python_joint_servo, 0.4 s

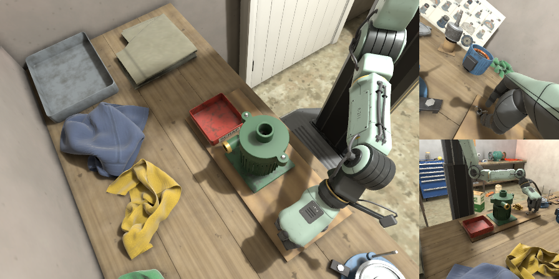R joints -42 10 87 -27 -65 43, 558 333 41, 9 0 -100, 99 7 9, 9, tips 19 35 148, 22 74 150, 8 52 81, -14 50 72. Torso joints 771. Camera 740 350 756, -16 -45 -88, -87 48 -8
arm.servo_j([-0.734, 0.183, 1.518, -0.475, -1.133, 0.742])
arm.gripper.move(0.009)
arm.move_thumb(0.019, 0.035, 0.148)
arm.move_index(0.022, 0.074, 0.150)
arm.move_middle(0.008, 0.052, 0.081)
arm.move_ring(-0.014, 0.050, 0.072)
torso.move(0.771)

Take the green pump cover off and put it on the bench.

arm.servo_j([-0.743, 0.111, 1.695, -0.546, -1.205, 0.917])
arm.gripper.move(0.032)
arm.move_thumb(0.019, 0.018, 0.148)
arm.move_index(0.020, 0.090, 0.150)
arm.move_middle(0.008, 0.052, 0.086)
arm.move_ring(-0.014, 0.048, 0.079)
